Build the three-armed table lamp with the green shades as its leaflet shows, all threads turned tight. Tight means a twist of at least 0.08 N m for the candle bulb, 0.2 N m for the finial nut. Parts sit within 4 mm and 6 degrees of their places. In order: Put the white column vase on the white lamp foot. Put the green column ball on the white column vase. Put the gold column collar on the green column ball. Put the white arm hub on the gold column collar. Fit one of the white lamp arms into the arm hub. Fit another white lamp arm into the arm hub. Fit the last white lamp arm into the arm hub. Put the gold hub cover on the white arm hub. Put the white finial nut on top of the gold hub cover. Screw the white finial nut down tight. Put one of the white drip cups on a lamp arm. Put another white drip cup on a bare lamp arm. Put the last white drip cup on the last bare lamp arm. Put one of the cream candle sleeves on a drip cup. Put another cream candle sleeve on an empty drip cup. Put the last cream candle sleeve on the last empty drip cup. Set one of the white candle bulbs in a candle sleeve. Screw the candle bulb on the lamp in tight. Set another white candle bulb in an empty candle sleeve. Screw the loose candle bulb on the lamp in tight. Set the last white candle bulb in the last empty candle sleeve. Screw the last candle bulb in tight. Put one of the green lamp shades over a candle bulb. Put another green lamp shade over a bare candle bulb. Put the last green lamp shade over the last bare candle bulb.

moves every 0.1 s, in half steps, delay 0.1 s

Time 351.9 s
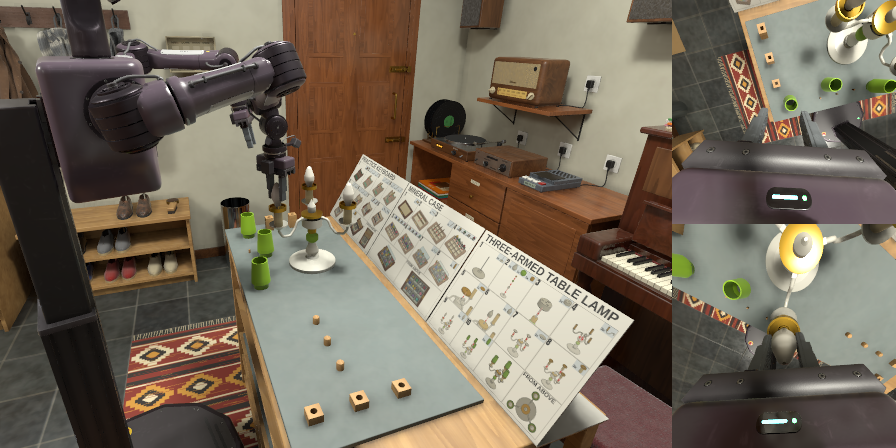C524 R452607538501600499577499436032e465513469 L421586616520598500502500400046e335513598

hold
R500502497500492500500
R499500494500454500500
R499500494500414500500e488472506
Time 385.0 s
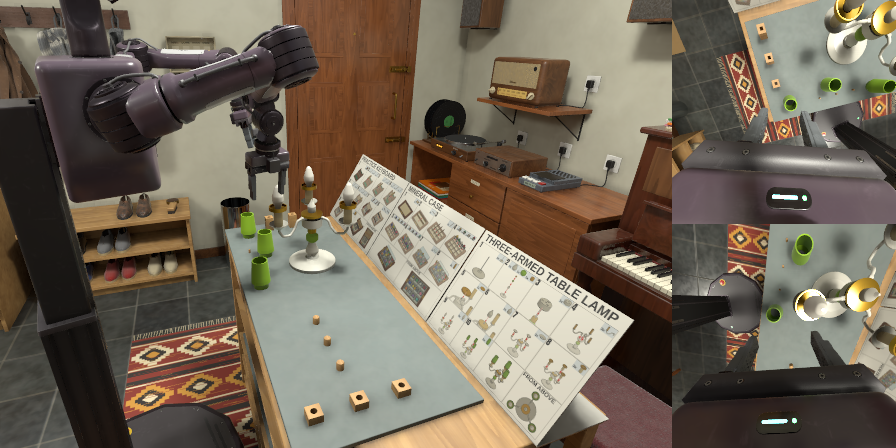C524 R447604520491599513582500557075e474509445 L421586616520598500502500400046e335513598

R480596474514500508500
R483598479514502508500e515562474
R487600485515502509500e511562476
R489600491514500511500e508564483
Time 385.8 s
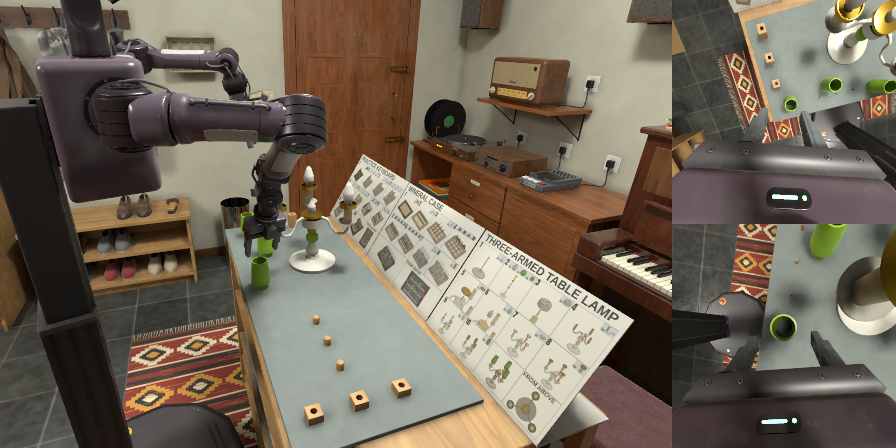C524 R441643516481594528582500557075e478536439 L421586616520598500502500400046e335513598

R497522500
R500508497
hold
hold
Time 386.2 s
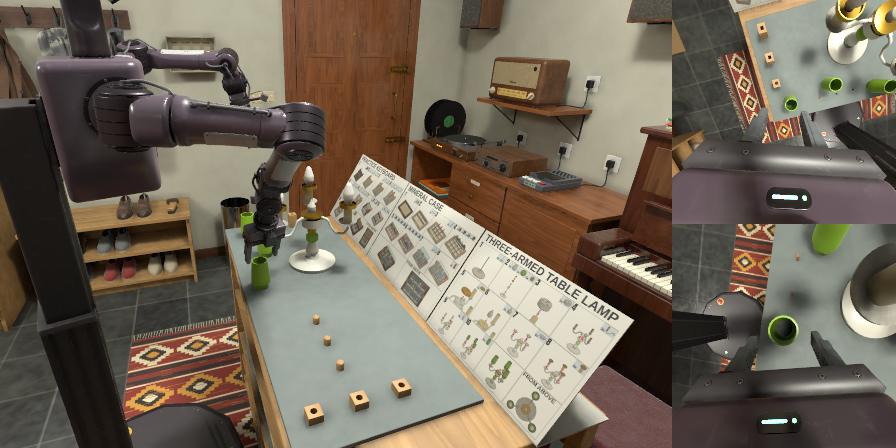C524 R441646516481594529582500557075e477537440 L420586616520598500502500400046e335513598

R497514500
R494528505
R491538508e495514526
R493540509e493516528
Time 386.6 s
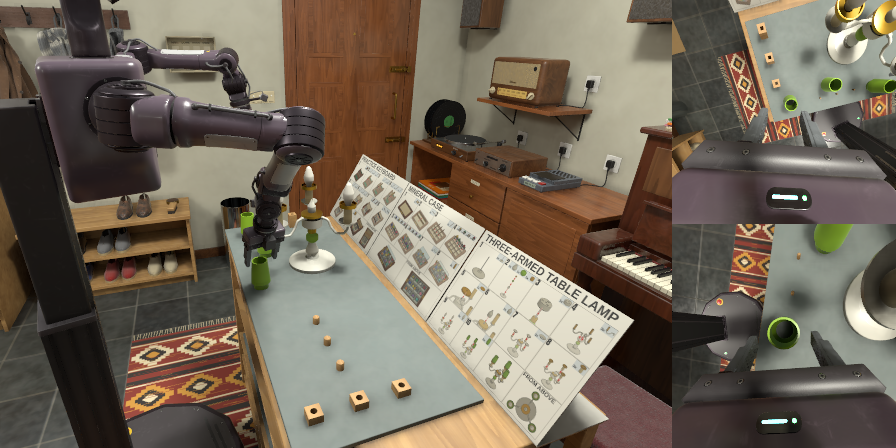C524 R440651518481594529582500557075e477540443 L421586616520598500502500400046e335513598

R494534508e494520518
R495524504500500500500
R497514500
hold
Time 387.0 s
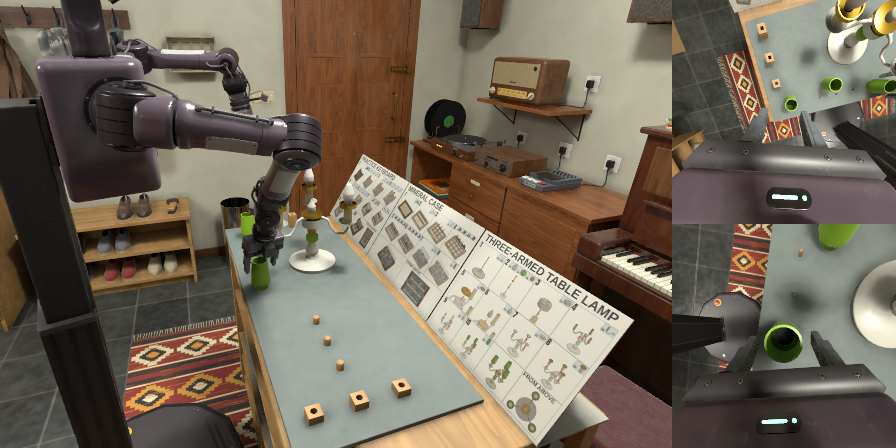C524 R439656520481594528582500557075e476544446 L421586616520598500502500400046e335513598

hold
R498500499500500500460
R498500499500500500460
R500500497500500500460
hold
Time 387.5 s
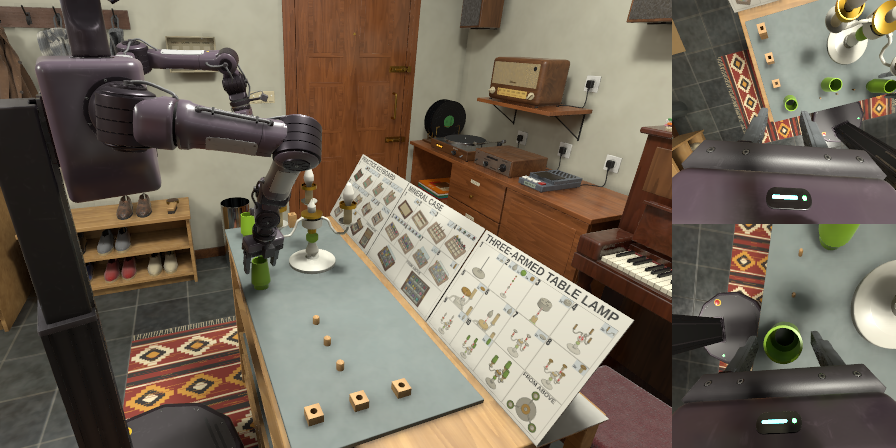C524 R439656520481594528582500557075e476544446 L421586616520598500502500400046e335513598

R500502497500500500460
R500502497500500500460
R500500497500500500490
R503484490500500500490
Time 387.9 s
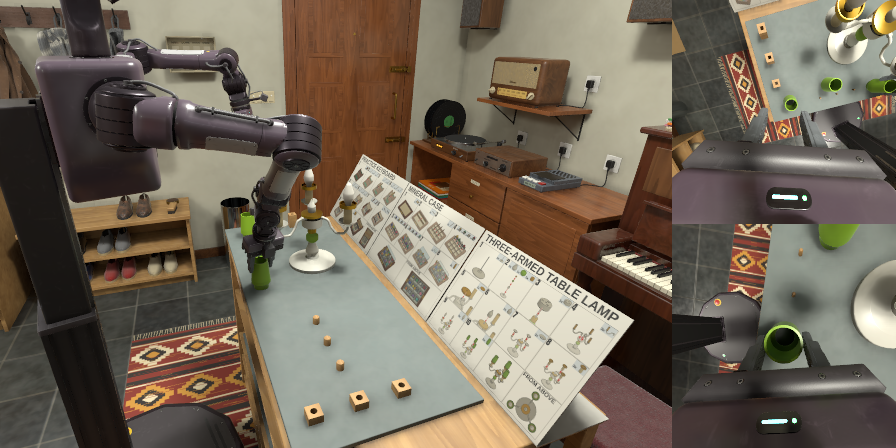C524 R439656519481594528582500557051e476544446 L421586616520598500502500400046e335513598

R508464483502500501490
R520444475
R530430468500500500500
R543420470500502500500e510436452
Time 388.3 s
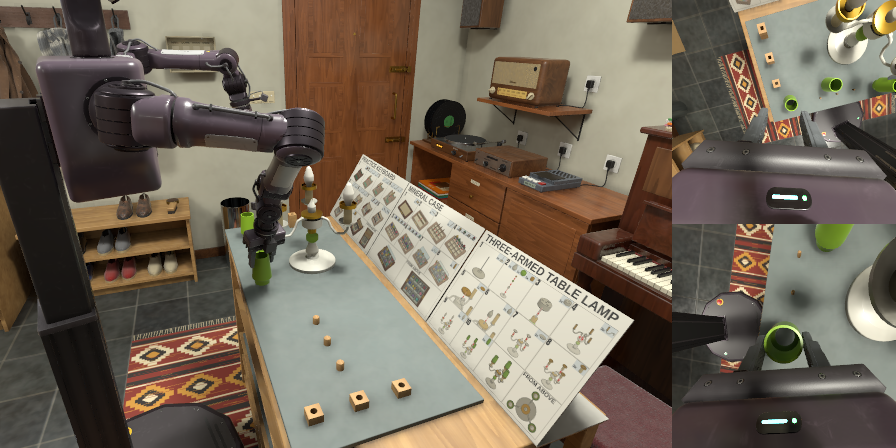C524 R442647516481594529583500556051e478536437 L421586616520598500502499400046e335513598

R550418478500506500500
R555418487500508500500
R559420493499508502500
R564422499499506502500
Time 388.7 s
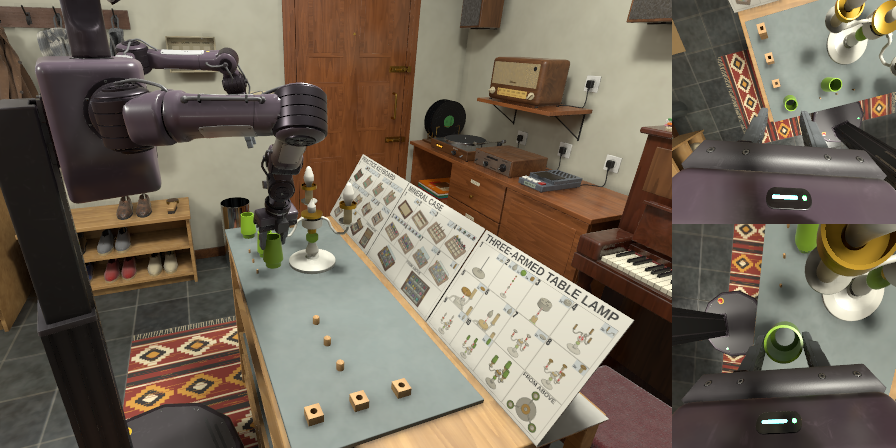C524 R454628512482594530585500553051e478524426 L421586616520598500502500400046e335513598

R566424503500506500500e492452484
R567424509500508500500e492454494
R569426513498508499500
R569430519498508499500
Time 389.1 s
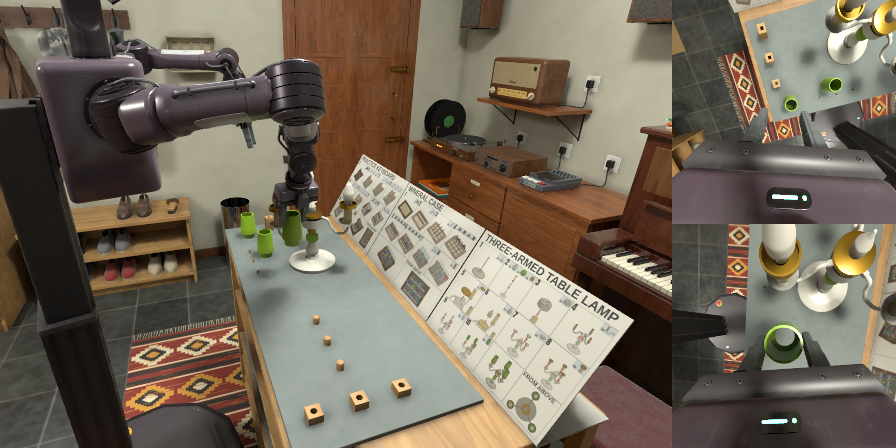C524 R469611514483594530588500548051e476515423 L421586616520598500502500400046e335513598

R568432523500508500500
R569432526501508498500
R569432529501508498500
R568436533500508500500
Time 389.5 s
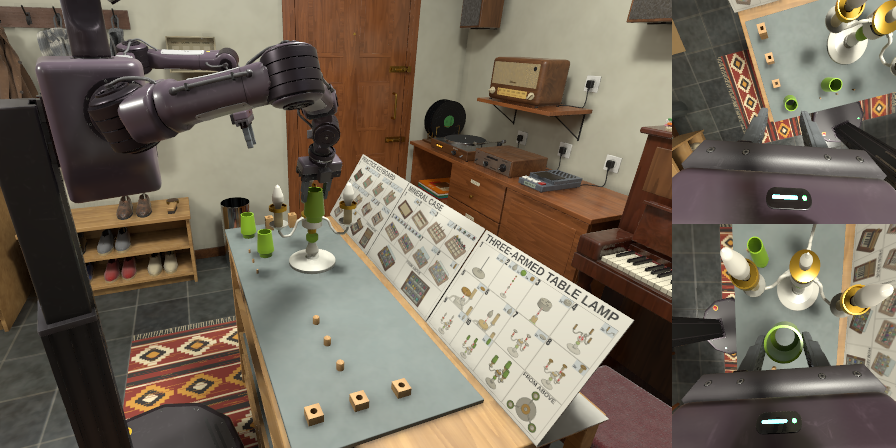C524 R485595520485594531591500542051e475510427 L421586616520598500502500400046e335513598

R568438540500508500500e489466560
R564440548501506498500
R562444554501506498500
R550456562500508500500
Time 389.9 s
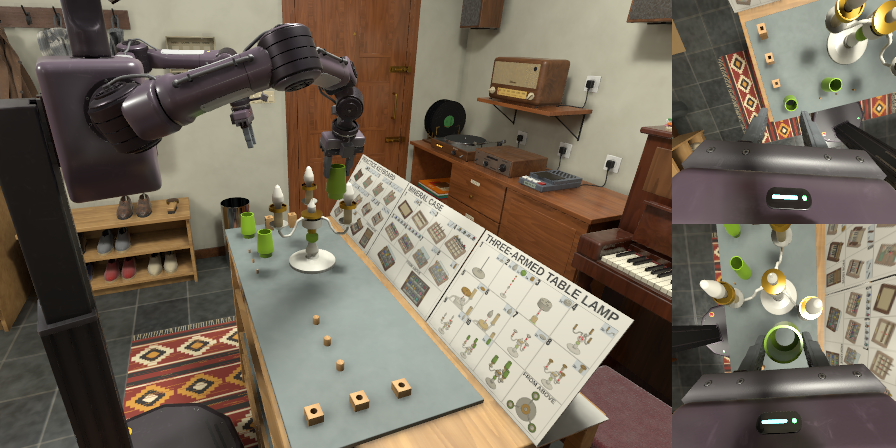C524 R500581530487594532593500538051e473504442 L421586616520598500502500400046e334513598

R538468568500508500500
R517486559
R501500544
R497514520
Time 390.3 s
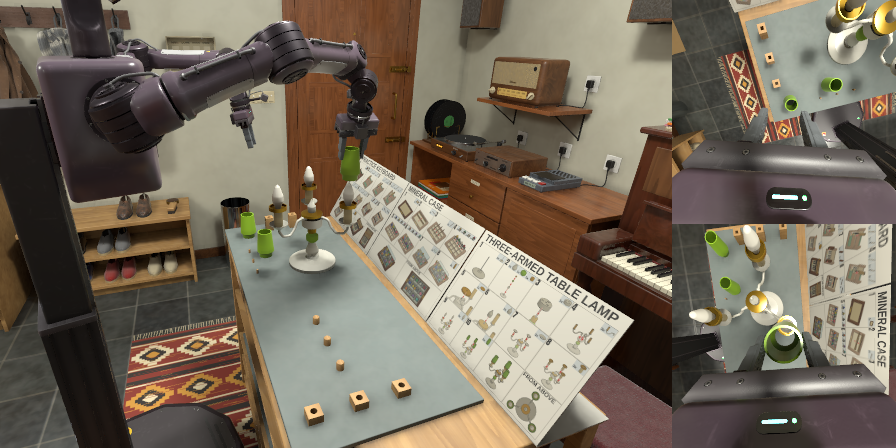C524 R506575544488594532594501534051e468505459 L421586617520598500502499400046e334513598

R497520500501502498500
R498516493
hold
hold
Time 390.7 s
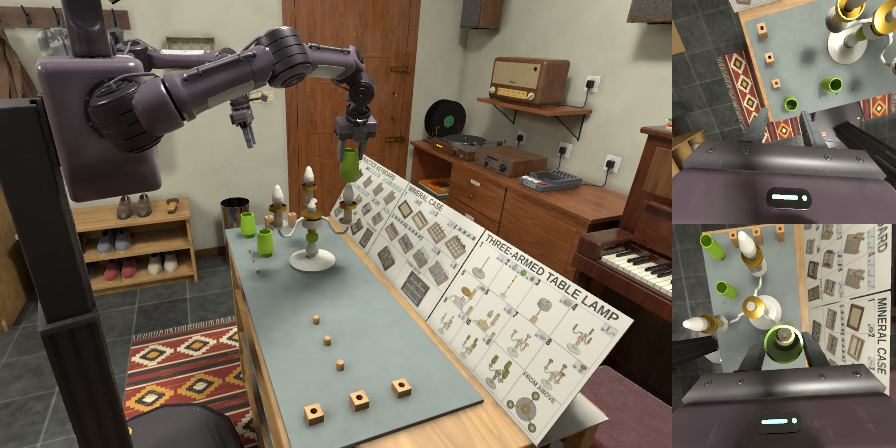C524 R506578546489594532594500533051e468506460 L421586616520598500502500400046e334513598

hold
hold
hold
hold
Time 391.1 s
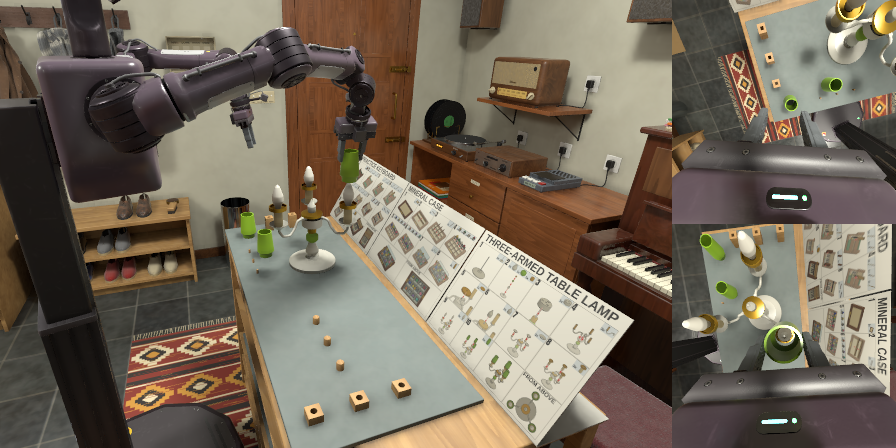C524 R506578546489594532594500533051e468506460 L420586616520598500502499400046e334513598

R499502492
hold
R496502495
hold
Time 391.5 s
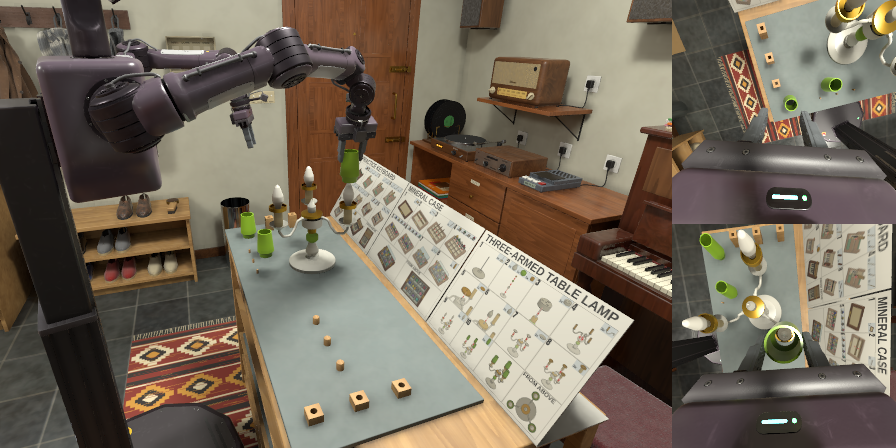C524 R506578546489594532594500533051e468506460 L421586616520598500502500400046e334513598

hold
R496510495
R496520495
R496536495501500498500
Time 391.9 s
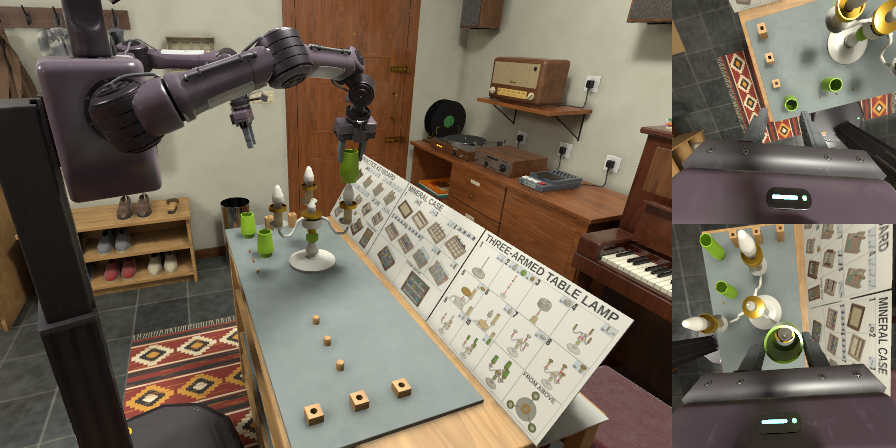C524 R506580546489594532594500533051e469507459 L420586616520598500502500400046e334513598

R496546495
R498554496
R498554496
R498546496
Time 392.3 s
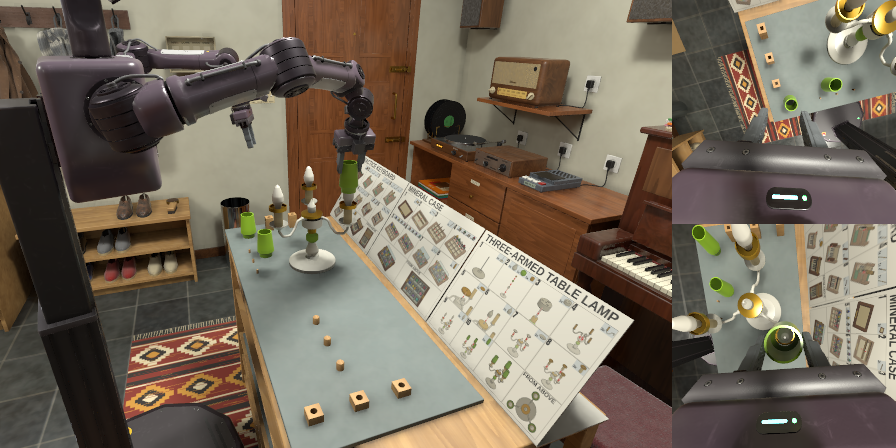C524 R506590546489594532594499533051e471513459 L421586616520598500502500400046e334513598

R498534496
R498520496
hold
hold
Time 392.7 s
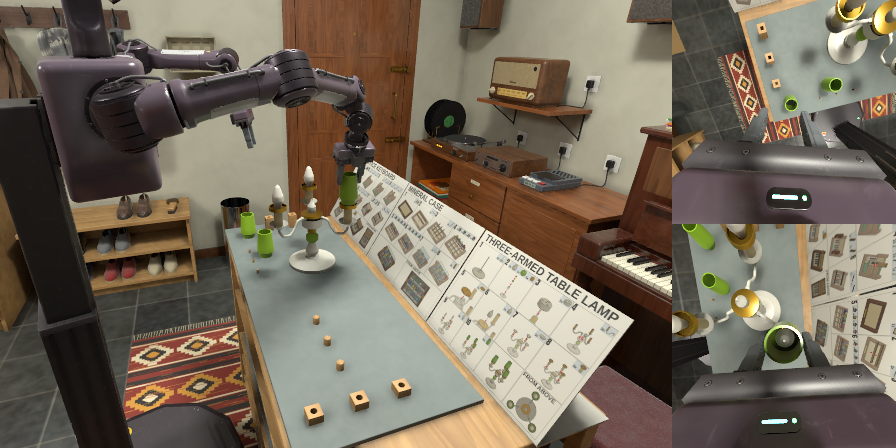C524 R506596546489594533594499533051e471516459 L421586616520598500502500400046e334513598

hold
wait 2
R498504496
R498506496
R496508495
